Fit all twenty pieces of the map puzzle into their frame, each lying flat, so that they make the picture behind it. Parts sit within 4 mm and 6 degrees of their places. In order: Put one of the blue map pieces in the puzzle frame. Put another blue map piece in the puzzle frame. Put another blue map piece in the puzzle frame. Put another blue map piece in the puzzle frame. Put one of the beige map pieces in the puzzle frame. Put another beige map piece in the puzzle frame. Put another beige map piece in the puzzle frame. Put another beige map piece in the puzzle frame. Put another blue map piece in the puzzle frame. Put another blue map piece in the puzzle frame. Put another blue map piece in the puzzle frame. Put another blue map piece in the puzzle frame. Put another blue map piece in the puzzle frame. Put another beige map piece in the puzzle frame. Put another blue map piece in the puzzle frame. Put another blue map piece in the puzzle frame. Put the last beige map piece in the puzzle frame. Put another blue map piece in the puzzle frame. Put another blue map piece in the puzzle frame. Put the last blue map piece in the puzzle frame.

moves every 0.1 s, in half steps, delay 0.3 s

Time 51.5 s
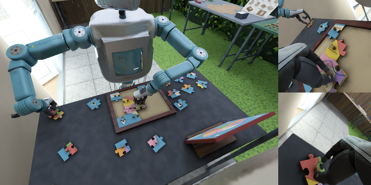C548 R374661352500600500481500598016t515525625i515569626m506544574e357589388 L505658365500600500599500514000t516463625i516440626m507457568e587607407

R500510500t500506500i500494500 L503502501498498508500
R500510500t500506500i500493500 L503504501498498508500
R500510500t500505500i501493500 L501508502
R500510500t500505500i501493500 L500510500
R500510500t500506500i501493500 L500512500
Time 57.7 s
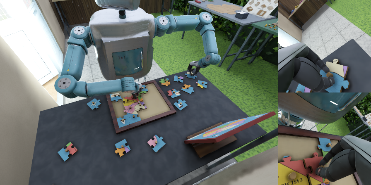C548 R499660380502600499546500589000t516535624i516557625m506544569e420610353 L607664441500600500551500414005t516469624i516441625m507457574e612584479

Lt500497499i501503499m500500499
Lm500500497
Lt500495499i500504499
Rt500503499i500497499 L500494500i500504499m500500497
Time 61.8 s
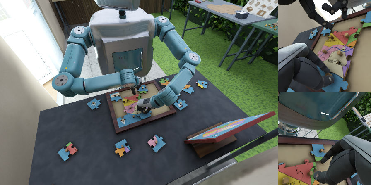C548 R499648380500600499546500589015t515526625i515568626m506543574e420604350 L510660350498600501596502473001t515467624i516444626m507457569e574607397

L500506500
hold
hold
Lt500498499i500503499
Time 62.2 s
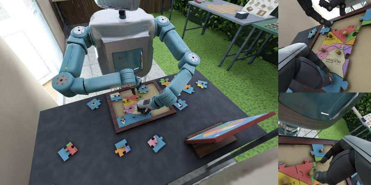C548 R499648380500600499546500589015t515526625i515568626m506543574e420604350 L510661350498600501596502473003t515468624i516443626m507457568e573608397

L500500500t500499500i500501500
Lt500501500i500499500
Lt500501500i500498500
Lt500502500i500498500
L503496501t500503500i499497500
L505480502t500507500i499491500m500500502
L514464508501502502500t500507500i499490500
L542456527500506500500t500504500m500501503
R501500497 L573460547500510500500m499500502e564478538
R508502485501508502500 L596474559500514500500m499500502e575482555
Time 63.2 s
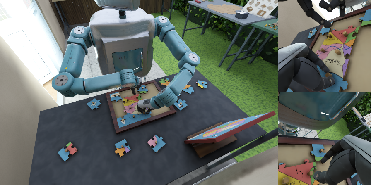C548 R499648380500600499546500589015t515526625i515568626m506543574e420604350 L511659350498600501596502473011t515472624i515437626m507457569e575607397

R513504466501518502500 L607490567500518500500m500500502e574488565
R525506434500532500500 L612502569502518499500m500500502e570494571
R535508406500546500500e496492497 L612502569502518499500e562492573
R542510388500556500500e503490496 L612502569502518499500m500499501e556488574
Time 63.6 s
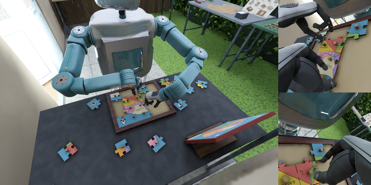C548 R499648379500600500547500588015t515526625i515568626m506543574e420604351 L524652358498600501594502467016t515475624i515432626m506457572e586603404

R544510380499560498500e511492499 L613500570502518499500
R546510379499560498500e520496498 L612502571502518499500
R547510377499560498500e529494498 L612500569500518500500
R547508377498560501500 L612502569502516499500
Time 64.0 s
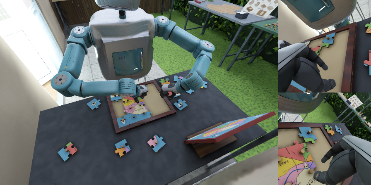C548 R505649361499600501572500570015t515526625i515568626m506543574e420603350 L547652372498600500589502455016t515475624i515431626m506457574e600601420

R547506377498562501500 L612500569501516497500
R548504378497562499500 L611500570501518497500
R546506384497558499500 L611500570500518500500
R537524405497548499500 L612502569500518500500
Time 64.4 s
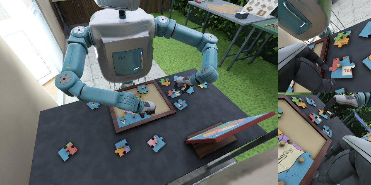C548 R514652336500600501594500533015t515526625i515568626m506543574e427602350 L571652386498600501583502445016t515475624i515431626m506456574e609598436

R527542433497534499500 L612500569499518498500
R516544462497520499500 L611500570501516497500
R508534485 L606504565501516497500
R503520496 L588524552501514497500e502492520
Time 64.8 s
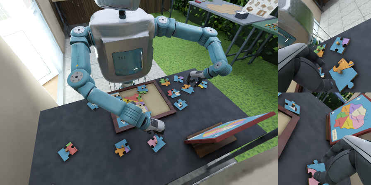C548 R523654312500600501600500494015t515526625i515568626m506543574e440600351 L595652400498600500576501435016t515475624i515431626m506456574e612595449

R502508499 L564542538501510497500e499500507
L537544521499506498500e500504500
L515536510
L504520503
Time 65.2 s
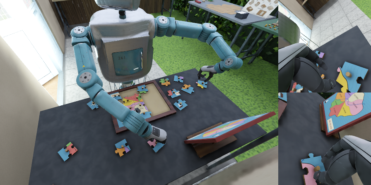C548 R524661307500600500599500485015t515526625i515568626m506543574e447603354 L617654413499600500568501427016t515475624i515431626m506456574e613592457

hold
hold
hold
R500508500t500504500i500497500
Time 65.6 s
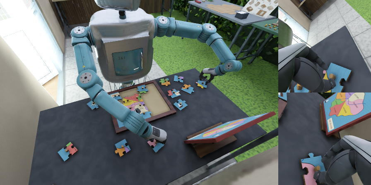C548 R525661307500600500599500485015t515526625i515568626m506543574e447603354 L622661416500600500566500425016t515475624i515431626m506456574e613593457

R501514502t500506500i500494500
R501516502t500506500
R502512499t500505500i500494500
R502508499t500505500i501494500
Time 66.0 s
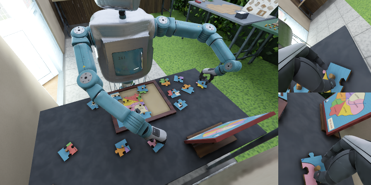C548 R525662307500600500599500485012t515527625i515567626m506543574e447603354 L622661416500600500566500425016t515475624i515431626m506456574e613593457

R500506500t500505500i501494500
Rt500505500i501494500
Rt500502499i500497499
R500502500t500504498i500495498m500500498
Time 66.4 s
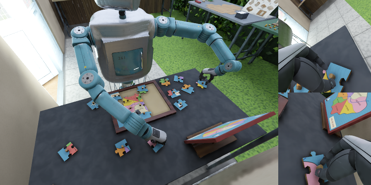C548 R525664307500600500599500485002t515534625i516560626m506543574e448605355 L622661416500600500566500425016t515475624i515431626m506456574e613593457

Rm500500497
Rt500507499i501494499m500500497
R500496500t500506499m500500497
R500480500500502500500
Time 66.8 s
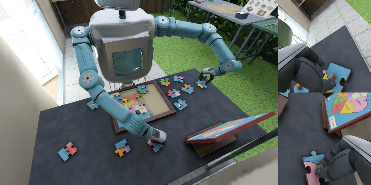C548 R525665307500600500599500485001t515535624i516558626m506543573e448605355 L622661416500600500566500425016t515475624i515431626m506456574e613593457

R498458501i501494498m500500497e479474486
R491424505500506500500
R484396509500514500500 L500500500
R475382516500524500500
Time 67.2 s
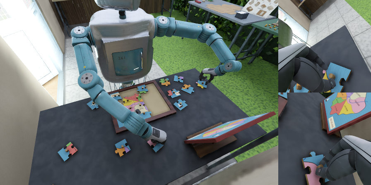C548 R525661307500600500599500484001t515535625i516558626m507543569e446603353 L622661416500600500566500425016t515475624i515431626m506456574e613593457

R465380524502532499500
R452384533502544499500e418424483
R441394541503556501500
R432414551503566501500
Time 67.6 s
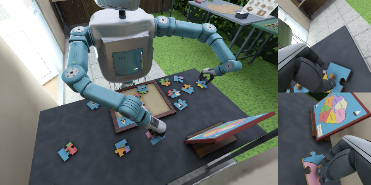C548 R521641310500600499596500472001t515535625i516557626m507543568e436594349 L622661416500600500566500425016t515475624i515431626m506456574e613593457

R429436554502570499500
R429460557502572499500
R430480559503574501500
R430500561501574502500
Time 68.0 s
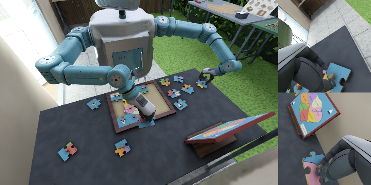C548 R506619320501600499572499431001t515535625i516557626m507543568e416577348 L622661416500600500566500425016t515475624i515431626m506456574e613593457

R433514561501572502500e496486502
R434530563501572502500e506494499
R436546567503574501500e520492498
R441570566503572501500e533486498
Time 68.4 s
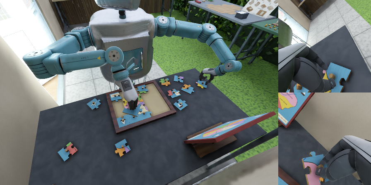C548 R493617331501600499534499406001t515535625i516557626m507543568e411573349 L622661416500600500566500425016t515475624i515431626m506456574e613593457

R446590564502566504500e547474499
R454606554502556504500e555492497
R464612542501546502500e554528495
R477606529503530501500t502506498e537556493
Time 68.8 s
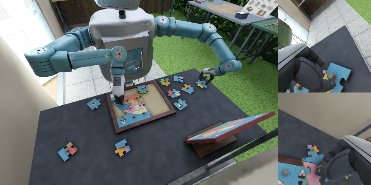C548 R479631346501600499478499402001t515535625i516557626m507543568e416570349 L621661416500600500566500425016t515475624i515431626m506456574e613593457

R486590517503518501500e525558496
R493566508
R497544504500502500500
R501522502
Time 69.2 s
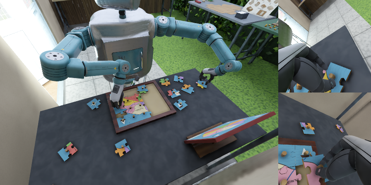C548 R474652353500600500456500410000t516535625i516557626m507543568e424578347 L622661416500600500566500425016t515475624i515431626m506456574e613593457

hold
hold
hold
R500498500498498501500 L500502500t500495500i500507500
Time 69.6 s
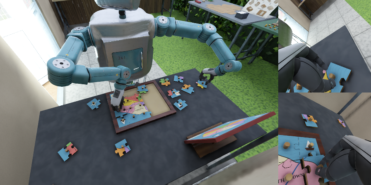C548 R474658353500600500455500411000t516535625i516557626m507543568e426582347 L622661416500600500566500425016t515475624i515431626m506456574e613593457

R501500502496494502500 L500508500
R502502504495492503500 L498512501i501507499
R503506501 L498512501t500496500i501507499
R500510500 L500512500t500496500i501506500
R500512500t500506499 L500510500t500496500
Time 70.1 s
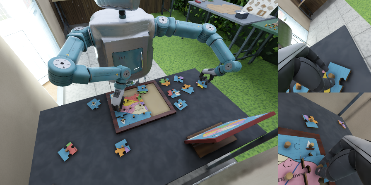C548 R474658353499600498457498410000t516535625i516557626m507543568e426582347 L622662416500600500566500425010t515471624i515437626m506456574e613593457

R500512500498498501500 L499506498t500496500i501504500
R500510500 L500504500t499500500i500502500
R500506500500498500500 Lt500497499i500505498m500500499
L500502500m500500497
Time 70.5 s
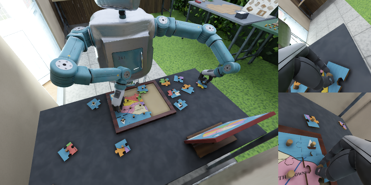C548 R474660353499600497459496409001t516535625i516557626m507543568e428584347 L621664416500600500566500425003t515467625i516443626m506456574e613594456

Lt501494499i501505499
Lm500500497
Lt501496499i501504499m500500498
L500500500t500499499i500502499m500500499
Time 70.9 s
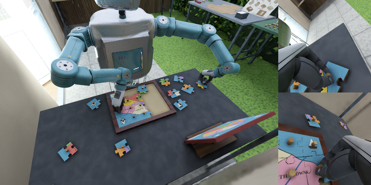C548 R474661353499600497460496409000t516535625i516558626m507543568e428584347 L621665416500600500566500425002t515467624i516444625m506456572e613594456

L500498500t500501500i500500499m500500502
Lt500501500i500499500m500500502
Lt500502500i500498500
Lt500503500i499497500
L500498500t500505500i499495500
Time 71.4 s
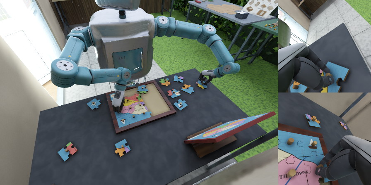C548 R474661353499600497460496409000t516535625i516558626m507543568e427584347 L621665416500600500566500425003t515468624i516444626m506456571e613594456

L500482500t500507500i499490500m500500501
L500458500t500504500m500500502
L500432500
L500416500
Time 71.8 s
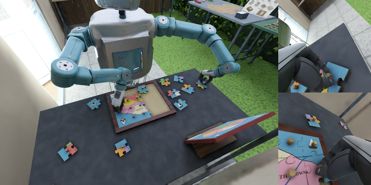C548 R474661353499600497460496409000t516535625i516558626m507543568e427584347 L621664416500600500566500425008t515471624i516441625m506456572e613594456

L500426500i500499500
L500450500503500501500e501480502
L500476500e501484497
Le501490497
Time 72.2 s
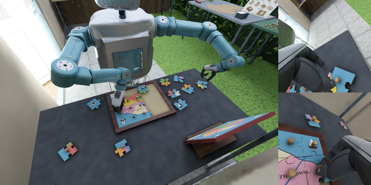C548 R474661353499600497460496409000t516535625i516558626m507543568e428584347 L621650416500600500566500425016t515475624i515433625m507456574e614589460

L500500500
hold
hold
L498500496
